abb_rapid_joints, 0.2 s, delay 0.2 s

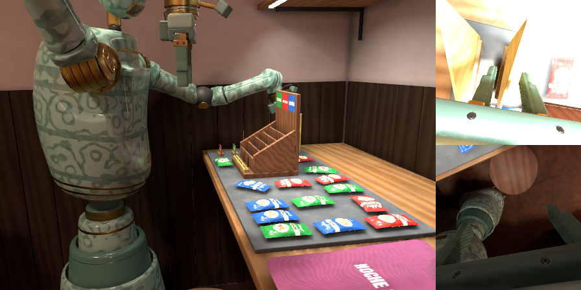R joints 24 135 1 129 164 -92 56, 304 -345 1155, 0 0 -100, 0 -100 0, 110. L joints 66 30 -32 65 74 -108 53, 668 356 928, 34 4 -94, 12 -99 1, 34. Torso joints 305. Base. Camera 359 -1066 1179, 1 98 -22, 100 -2 -2
T_ROB_R: MoveAbsJ [23.9,135.2,1.2,129.4,163.8,-92.4,55.6], vmax, fine, tool0;
T_ROB_R: g_MoveTo 110.0;
T_ROB_L: MoveAbsJ [65.6,30.2,-31.9,64.6,73.9,-108.3,52.7], vmax, fine, tool0;
T_ROB_L: g_MoveTo 33.9;
Set_torso [304.8];
Set_base [0.0,0.0,0.0];

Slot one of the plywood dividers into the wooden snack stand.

T_ROB_R: MoveAbsJ [23.8,135.2,1.2,129.3,163.8,-92.4,55.6], vmax, fine, tool0;
T_ROB_L: MoveAbsJ [65.6,30.2,-31.9,64.6,74.0,-108.4,52.8], vmax, fine, tool0;
T_ROB_L: g_MoveTo 0.0;
